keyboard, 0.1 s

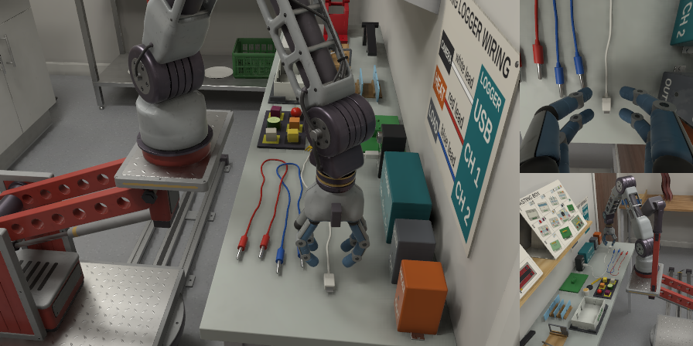R 108 589 644, 1 100 4, 100 -1 -6, 38, tips 18 -27 146, 18 27 146, -18 27 146, -18 -27 146. Base. Camera 644, -1 55 83, 100 2 0

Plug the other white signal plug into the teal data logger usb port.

> f3 x1 thumb 0 2 0 index 0 -1 0 middle 0 -1 0 ring 0 2 0
